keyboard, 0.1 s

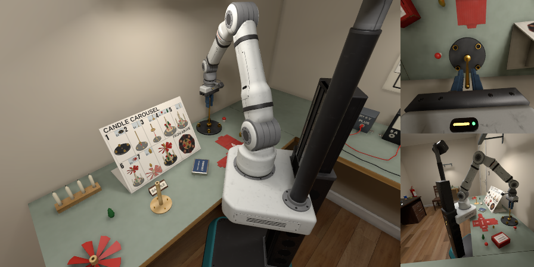R 48 563 1085, 0 100 0, -71 0 -70, 17. Base. Camera 725, 0 58 82, 100 1 0

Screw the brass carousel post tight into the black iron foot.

> q12
